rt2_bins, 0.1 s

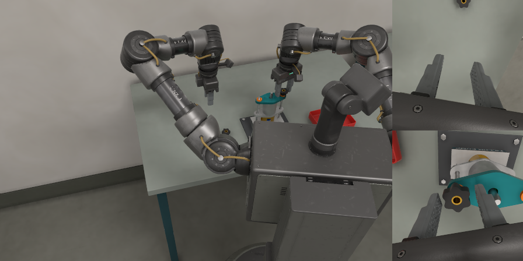R 530 50 194, 0 0 -100, -60 80 -1, 46. L 423 336 233, 0 0 -100, -94 -35 0, 38. Base. Camera -578 223 1172, 66 11 -74, 12 -99 -4

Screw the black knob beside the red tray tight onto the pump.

0 127 128 128 129 128 125 149 128 128 128 128 128 128 168 128 128 128
